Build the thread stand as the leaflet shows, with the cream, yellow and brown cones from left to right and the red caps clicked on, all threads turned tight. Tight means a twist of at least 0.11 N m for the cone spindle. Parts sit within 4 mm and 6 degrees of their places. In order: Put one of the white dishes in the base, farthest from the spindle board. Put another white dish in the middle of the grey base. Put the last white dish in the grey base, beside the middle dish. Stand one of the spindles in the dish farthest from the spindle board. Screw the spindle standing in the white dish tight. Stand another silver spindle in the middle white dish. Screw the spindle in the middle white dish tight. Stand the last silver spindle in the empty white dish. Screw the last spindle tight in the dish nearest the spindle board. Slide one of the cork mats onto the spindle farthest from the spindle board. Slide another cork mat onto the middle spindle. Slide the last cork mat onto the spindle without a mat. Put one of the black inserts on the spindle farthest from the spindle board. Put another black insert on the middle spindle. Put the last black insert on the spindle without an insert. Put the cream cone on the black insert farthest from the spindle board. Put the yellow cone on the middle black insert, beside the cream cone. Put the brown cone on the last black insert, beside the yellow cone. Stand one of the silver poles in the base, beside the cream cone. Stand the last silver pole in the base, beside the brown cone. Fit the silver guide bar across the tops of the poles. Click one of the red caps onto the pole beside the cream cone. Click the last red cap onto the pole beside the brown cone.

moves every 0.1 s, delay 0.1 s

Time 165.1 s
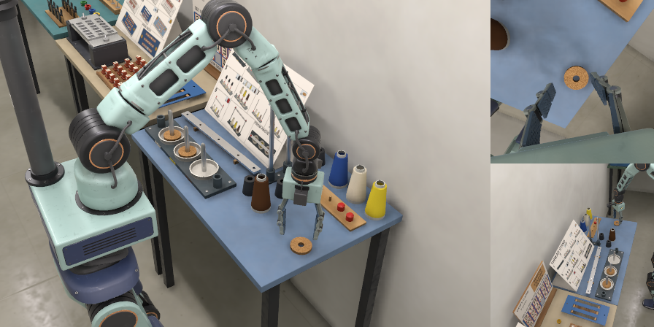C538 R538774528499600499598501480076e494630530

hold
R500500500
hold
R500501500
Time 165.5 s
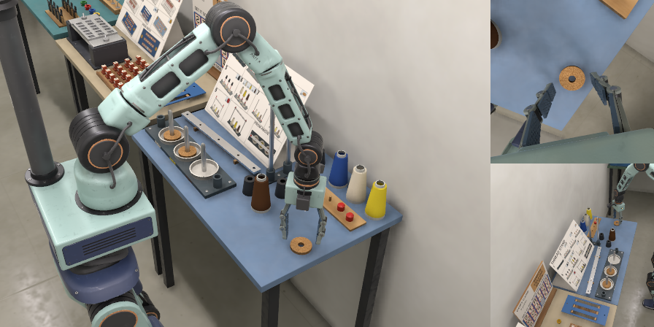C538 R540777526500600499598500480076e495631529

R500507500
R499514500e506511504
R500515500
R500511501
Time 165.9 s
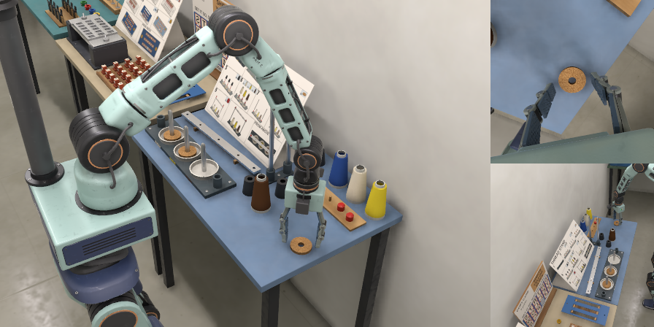C538 R540781526500600499598500479076e497634530

R500506500
hold
hold
R500500500500501500473
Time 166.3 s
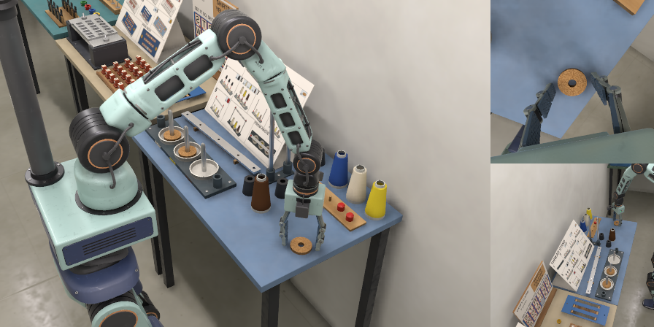C538 R540783526500600499598500480076e498636530

hold
hold
hold
hold
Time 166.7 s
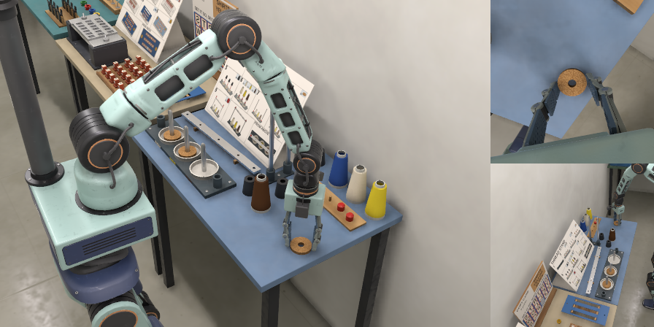C538 R540783526500600499598500479057e498636531

hold
hold
hold
R499493501
R495485504
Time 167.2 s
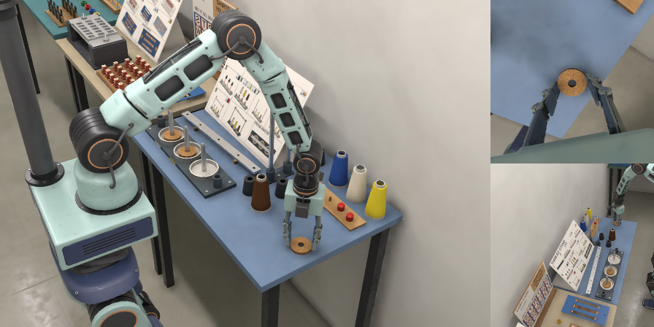C538 R540783526500600499598500479057e498636531

R483478511
R470476519
R463477526
R459479528
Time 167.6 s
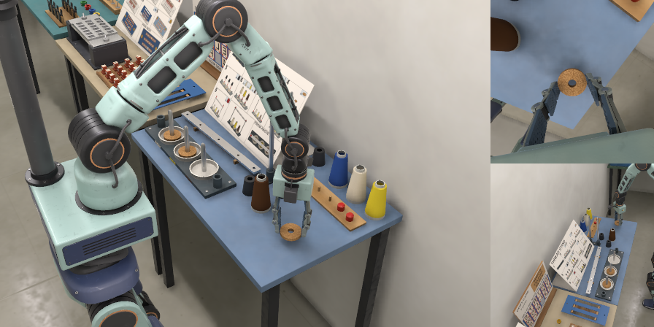C538 R531773532501600500598499479057e491627533

R458481530
R458482531
R459483533
R460483534e462485518
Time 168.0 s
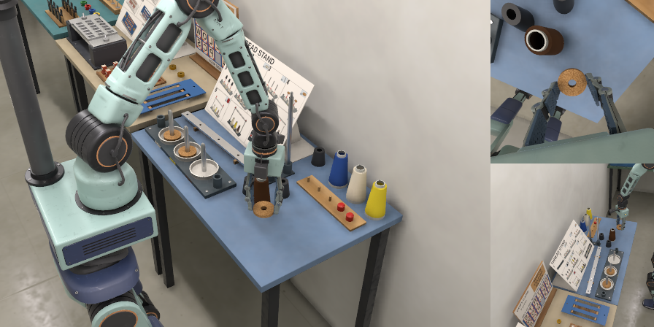C538 R515766543501600499598499479057e476617539

R462484536e461488517
R463485538e461490515
R465485540
R467485543
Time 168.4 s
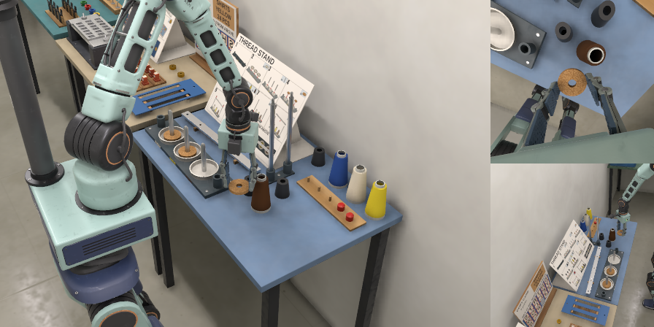C538 R498759558500600499598499479057e459611546

R470486545
R472487546
R474488547
R475490548e475505514
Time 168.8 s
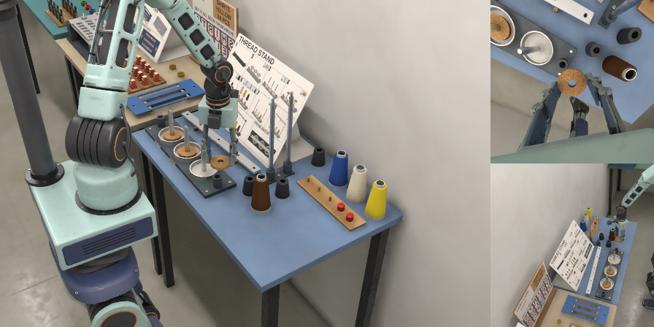C538 R483752580500600499598499479057e444610551

R476492547e477507515
R476495543e481508513
R482498530e488507509
R488501519e493505506
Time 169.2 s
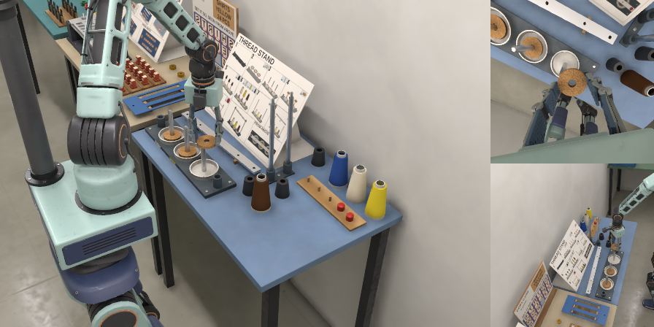C538 R473749599500600498598499479057e433613557

R495501509
hold
hold
R500500499
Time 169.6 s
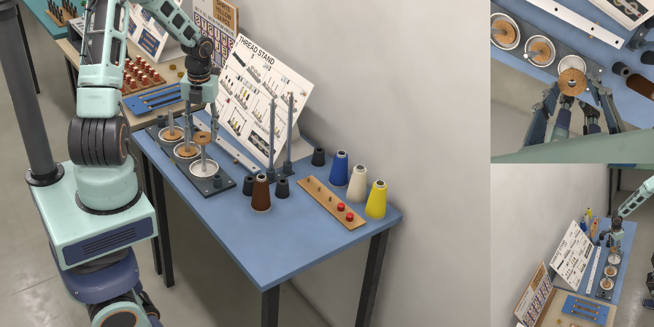C538 R471749602500600499598499479057e431614559

R500501499
R499504500
R499508500
R500515500
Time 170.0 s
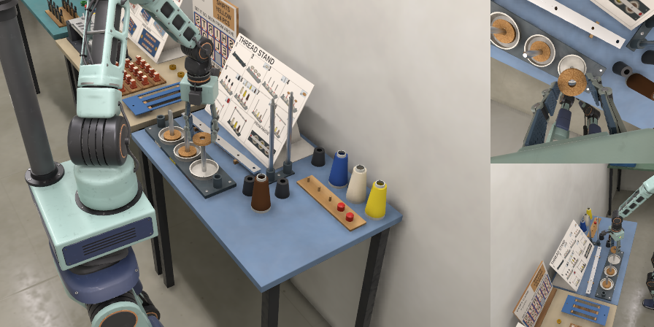C538 R471750602500600499598500479057e432614559

R500521500
R501526500
R500530500
R500531500
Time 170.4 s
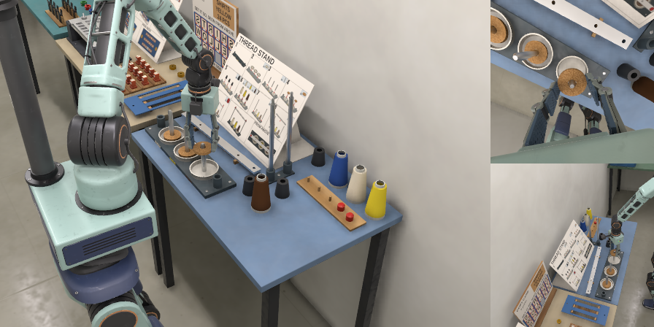C538 R471760602500600499598499479057e434619563

R500530500
R500527500
R500524500
R500517500
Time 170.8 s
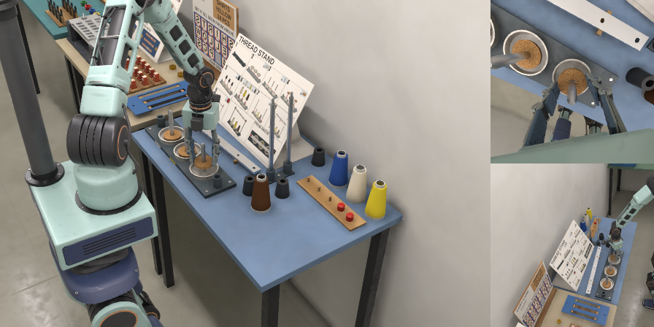C538 R471773602500600499598500479057e438627570

R500510499500500500510e502507505
R500504500500500500506e500503503
Re500501501
R500500500
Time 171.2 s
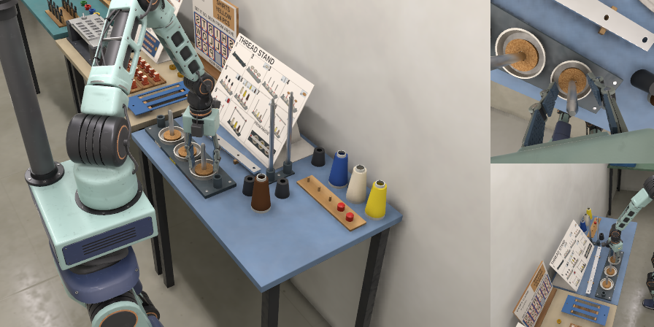C538 R471777602500600499598499479063e440630572

hold
hold
R500493500
R500486498500500500497
R501481492
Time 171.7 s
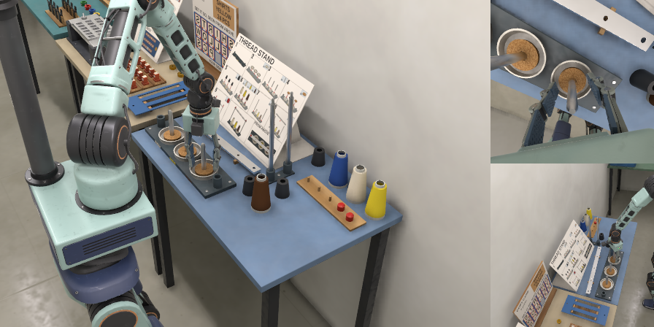C538 R471775602500600499598499479063e439630572

R504481485
R510484479
R517489476500499500500
R528495479e518495490
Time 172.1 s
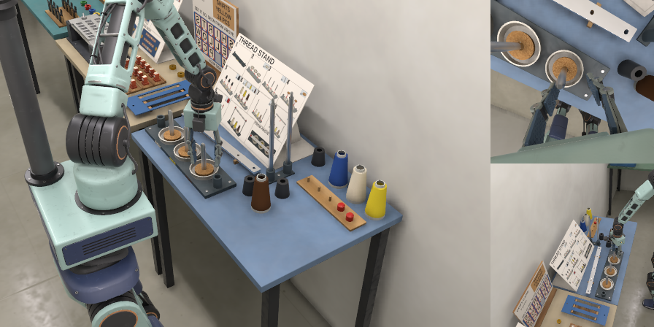C538 R473767595500600499598499479060e440622566

R538499482e523501494
R543501486e527506497
R546501488e529507496
R544500487e527508495
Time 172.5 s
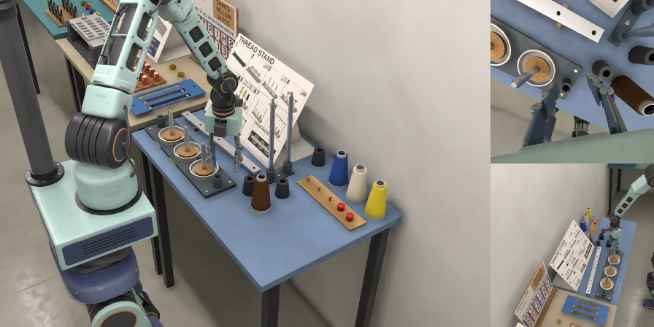C538 R487767588500600499598500480060e450622562

R539500487e523506495
R528499490e516504496
R517498494e509502497
R508499497e503501498
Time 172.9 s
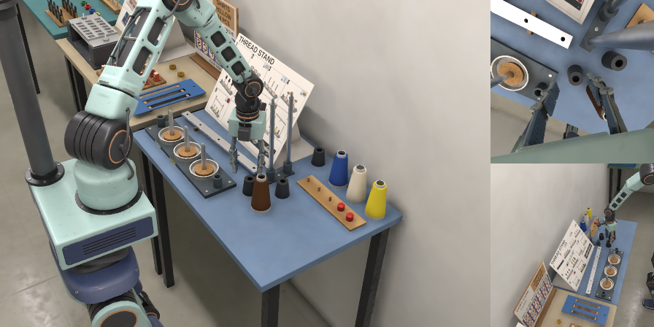C538 R505767583500600499598500480060e460624560

hold
hold
hold
R499508500
R499517500
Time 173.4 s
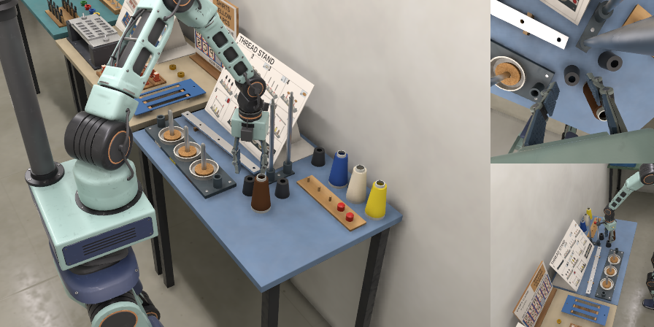C538 R506766583500600499598500480060e461625560

R500523500
R500524500
R500519500
R500511500
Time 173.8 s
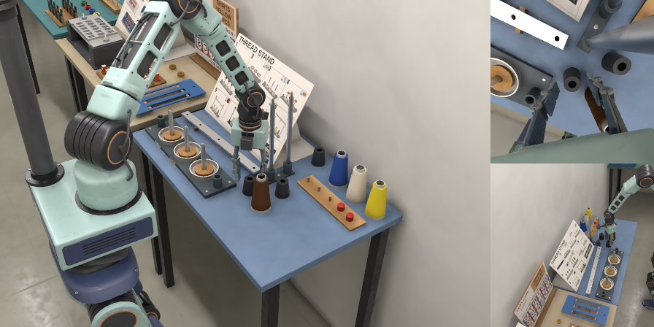C538 R506774583500600499598500479060e465630563

R500504500
R500501500
hold
R500500500500500500472
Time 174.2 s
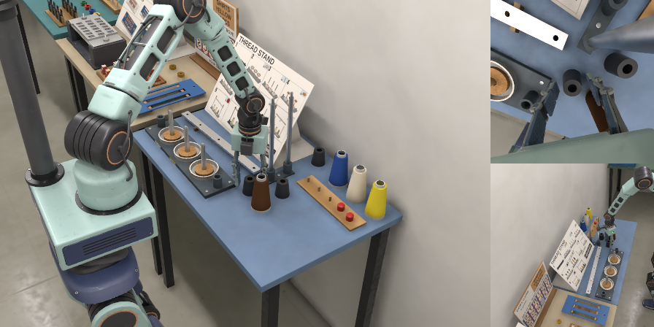C538 R506778583500600499598500480060e466632563

hold
hold
hold
hold
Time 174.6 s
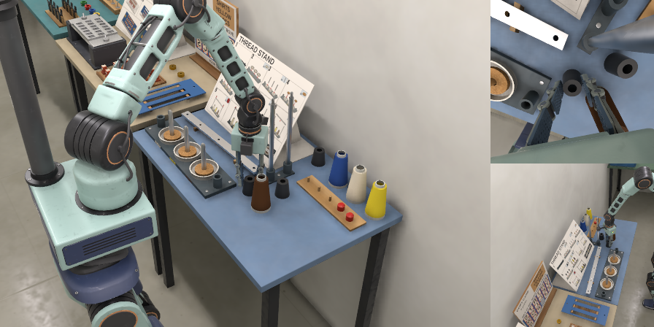C538 R506778583500600499598500480038e466632563

hold
hold
R500500500500500500490
hold
hold
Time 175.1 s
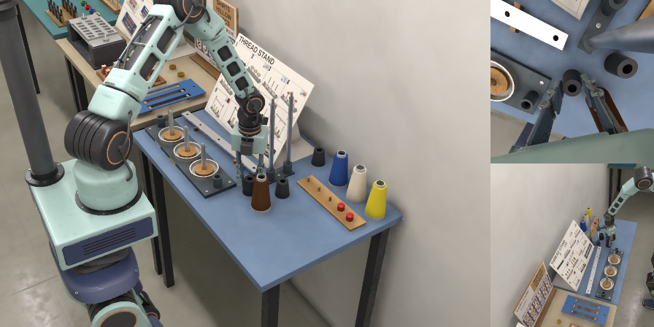C538 R506778583500600499598500480038e466632563

hold
hold
R499493501
R497485504
R488478513
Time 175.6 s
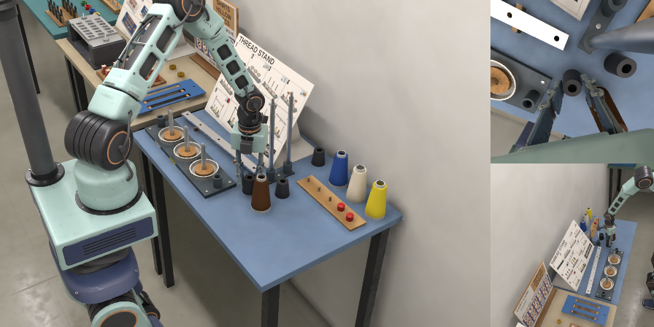C538 R505776583500600499598500480037e466632563

R478475524
R471474532e464488508
R469475537e463491509
R468477539e466494507
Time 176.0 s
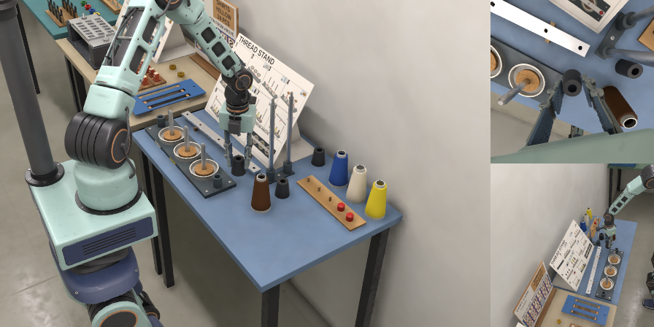C538 R497767592500600499598499479037e454626564

R468478540e469496506
R469479542e472498506
R469479542e474501506
R469481541e476503506
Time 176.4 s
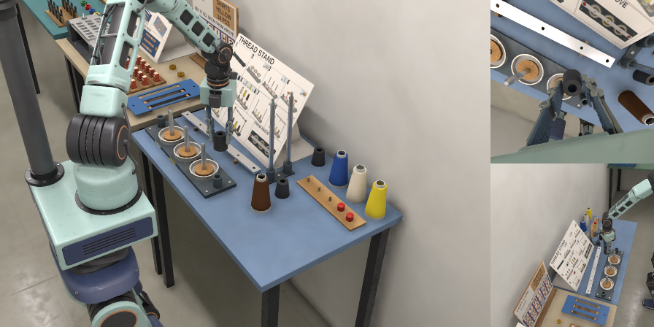C538 R482756611501600499598499479037e440624567

R467482542e477505507
R465484540e478506507
R463486537e479507506
R459488535e479507506
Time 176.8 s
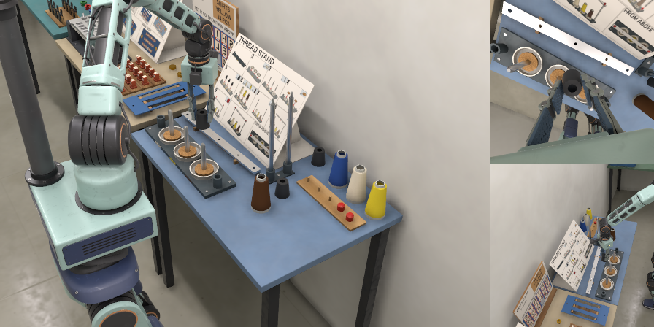C538 R467748629501600499598499479037e430626570

R456490533e479508506
R457493530e480509506
R459496527e481511506
R469500520e487510506
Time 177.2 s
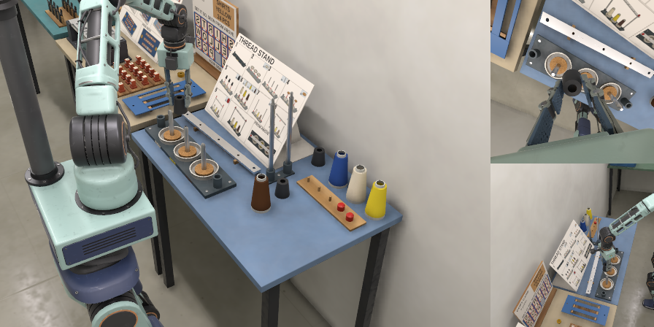C538 R449744642501600499598498479037e420630572

R482502513e493508504
R492501507
hold
hold
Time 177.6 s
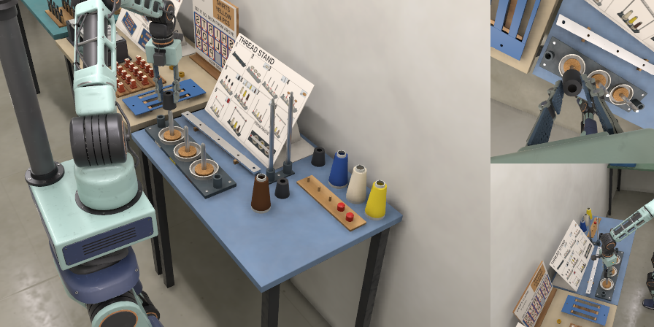C538 R441744647501600499598499479037e416633574

hold
R501505500
R501510500
R500520500
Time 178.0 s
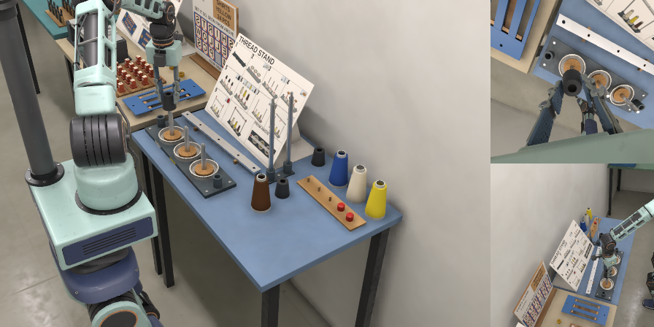C538 R441746647501600499598499479037e416634575

R500528500
R500536500
R500539500
R500538500
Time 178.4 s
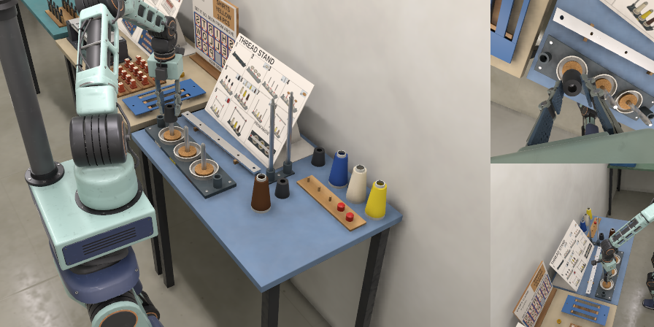C538 R441759647501600499598499479037e417640578

R500532500501500500500
R500521500
R500513500501500500516
R500506500
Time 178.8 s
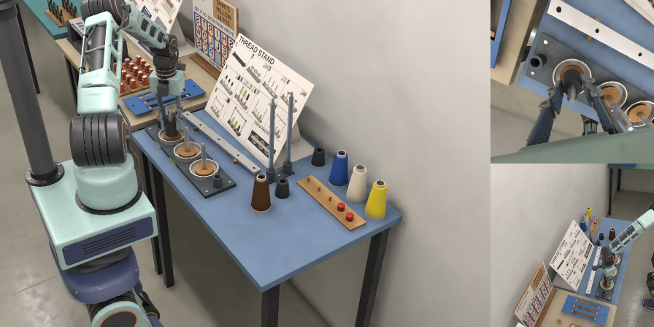C538 R441771647501600499598499479038e418647582

hold
hold
hold
hold
R500490500e498496499
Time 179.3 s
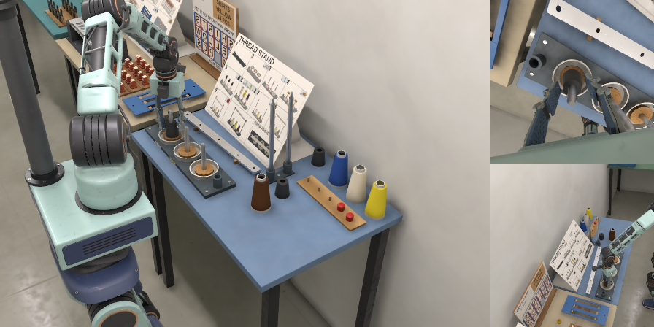C538 R441772647501600500598499479054e418648582

R500478500500500500506e496488495
R501463500e497478490
R503452498e498472486
R507447496e500469483
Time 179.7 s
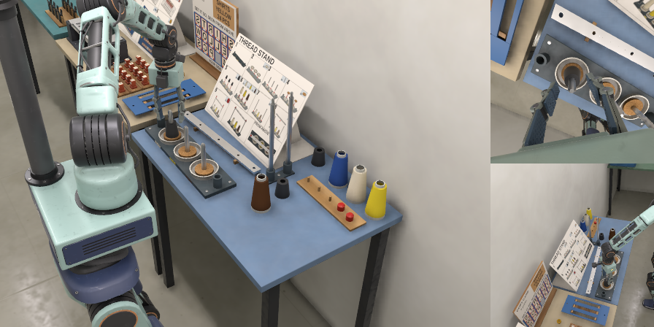C538 R442760647501600500598499479060e417642579

R510446493e503469482
R517448489500500500500e506470481
R523453485e508472480
R531462479
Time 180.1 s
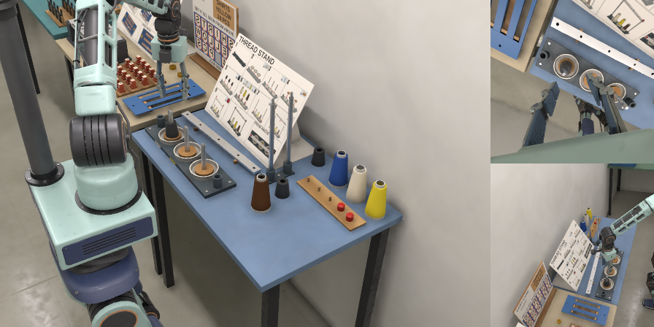C538 R447737643501600501598499479060e418628571

R537471475500500500500
R541480471
R543486467500500500500
R541489465
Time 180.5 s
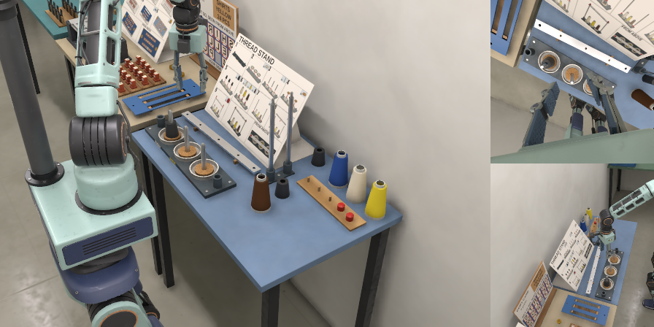C538 R464726632501600502598500479060e425618563

R539489463500500499500e513484482
R538486462501500499500e511484480
R535483461
R535480461
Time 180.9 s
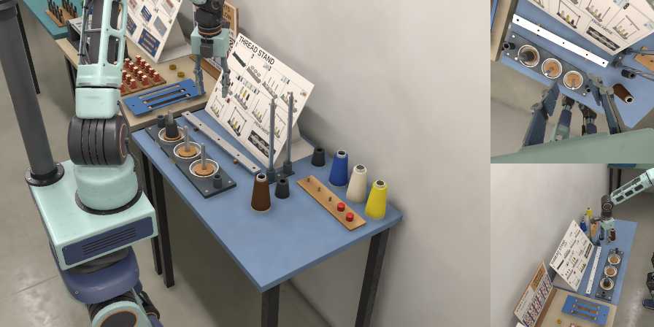C538 R481720616501600503598500479060e432610554

R533477462500500500500
R532473465
R533471466500500499500
R535469470
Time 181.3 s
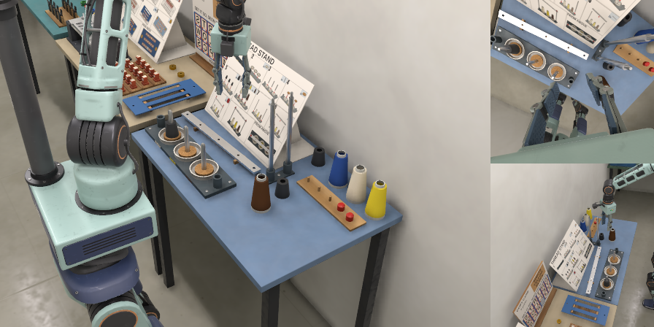C538 R495709600501600504598500480060e437603543

R536470473500500500500e509496489
R536478478500500500500
R535490482
R532508485500500500500
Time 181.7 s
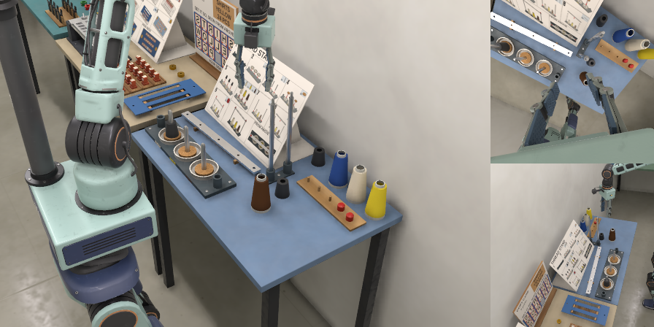C538 R511699589501600505598500480060e441601537

R528524487
R523539489501500499500
R519549491
R515552493e518517518
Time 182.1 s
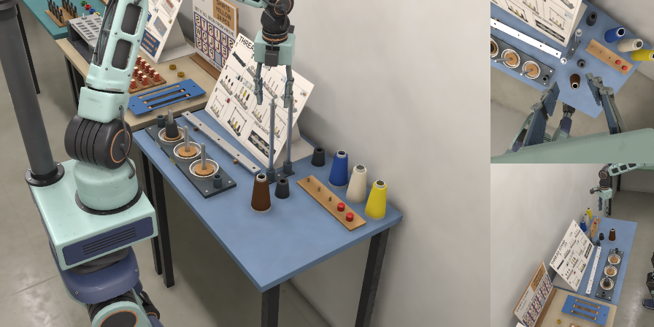C538 R522711584501600506598500480060e449605541

R512554494e518519519
R509554496501500499500e519519516
R507555496
R506555496
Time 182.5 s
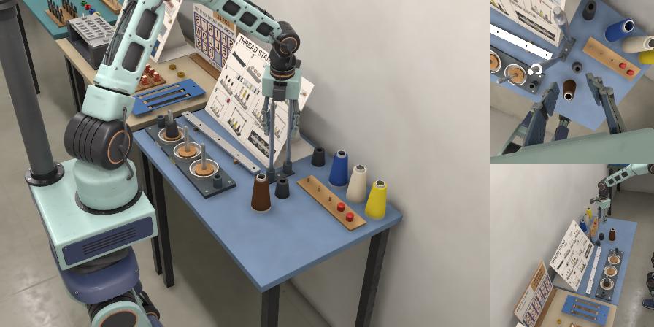C538 R527734582501600506598500480060e458613549

R505554496501501499500
R504553497
R504548497e521526510
R503536498e515520508
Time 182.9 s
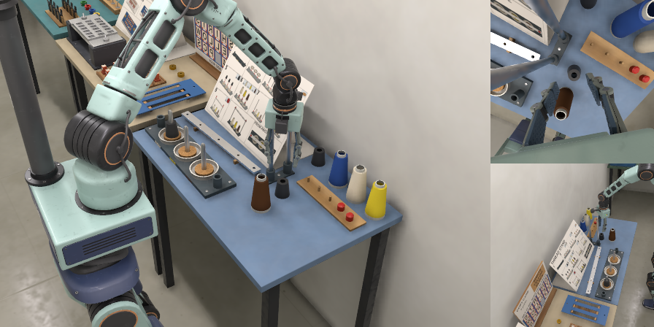C538 R529758580501600507598500479060e469624555

R501523499e510513504
R500510500e504505501
Re501501500
R500500500
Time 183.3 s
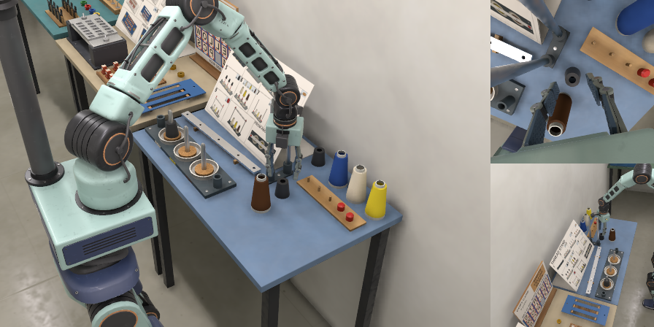C538 R530766580502600507598500479060e473631557

hold
R500501500
R500508500
R500516500
R500523500
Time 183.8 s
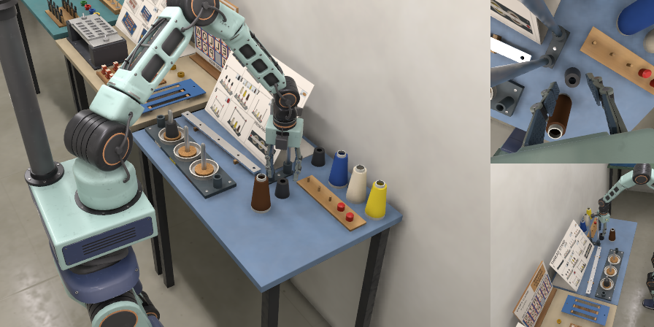C538 R530769580502600507598500479060e474631557

R500523500
R499518500
R500511500
R500505500
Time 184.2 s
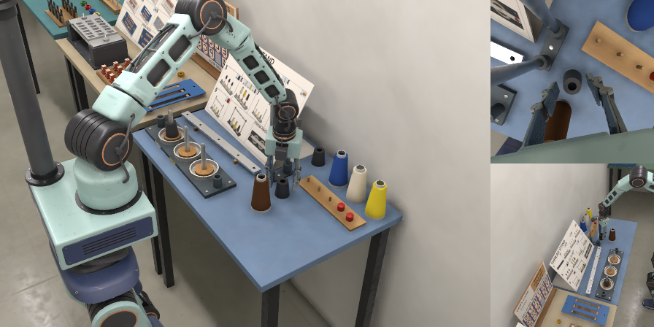C538 R530777580502600507598500479060e478637559

hold
hold
R500500500500500500472
hold
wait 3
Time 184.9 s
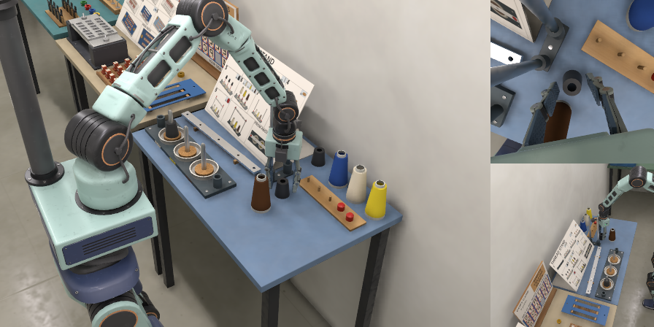C538 R530778580502600507598500479060e479638559

hold
hold
hold
hold
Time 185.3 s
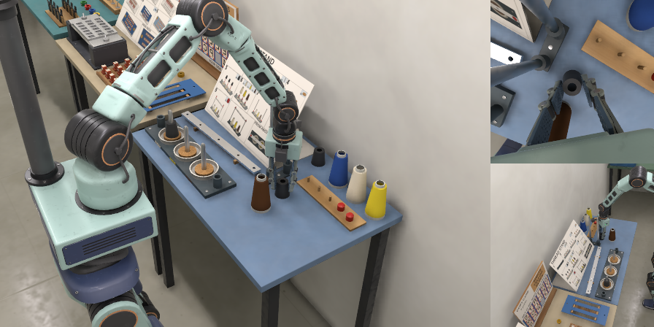C538 R530778580502600507598500479038e479638559

hold
R499493500501500500490
R495484500
R484474500500500500500e480478499
R471469501
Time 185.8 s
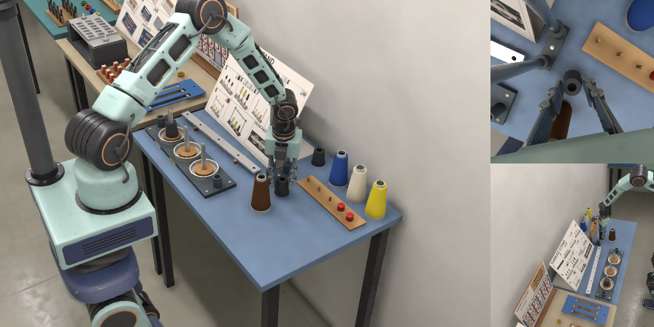C538 R529775580502600508598500479038e478635557

R462467503
R458468505
R456470511
R456472517
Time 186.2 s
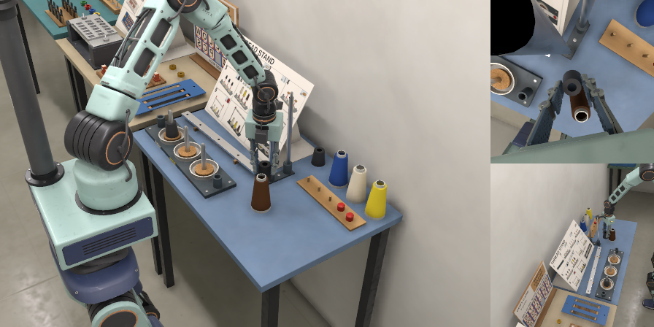C538 R514761581502600509598499479038e463621555

R458476526
R462481533e463493507
R465486539e466499511
R464489543
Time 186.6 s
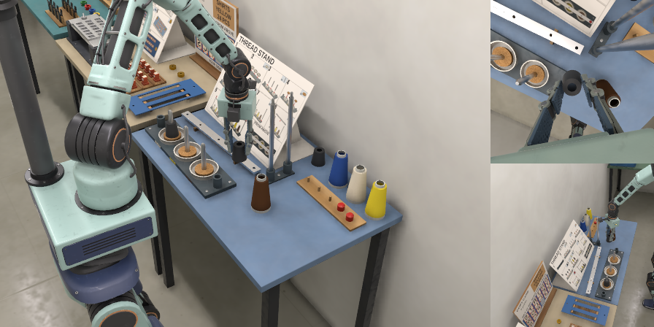C538 R496751591502600508598499479038e447614555

R462491541
R461492537
R458493535
R457494533e472504506
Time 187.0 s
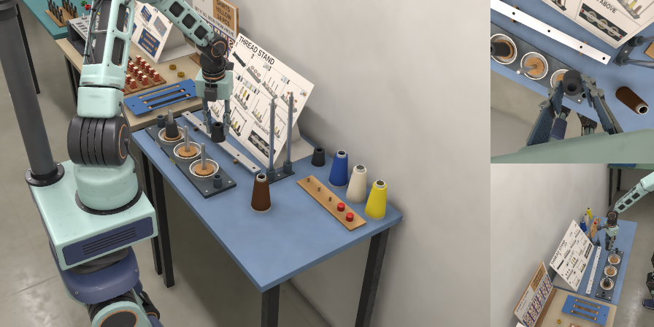C538 R480746608502600507598499479038e434615559

R457495530e472505506
R459497527e475505505
R469500520
R480501512
